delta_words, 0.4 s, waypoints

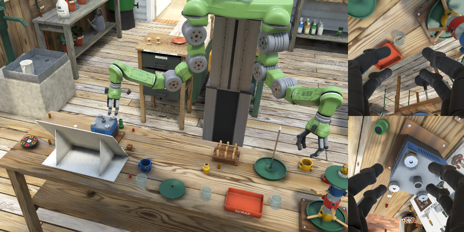R -335 1086 1582, -20 98 -4, 21 1 -98, 64, tips 18 -40 147, 18 40 147, -18 40 146, -18 -40 147. L 591 959 1102, -16 98 -13, 62 0 -79, 44, tips 18 30 146, 18 -30 147, -18 -29 146, -18 30 147. Base. Camera 1270, 1 58 81, 100 -1 0

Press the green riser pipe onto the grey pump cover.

R right 15 down 15 away 39 ccw 33 open 1t500501500i500500500m500500500r500500500 L right 0 tipaway 0 open 1t500500500i500500500m500500500r500500500
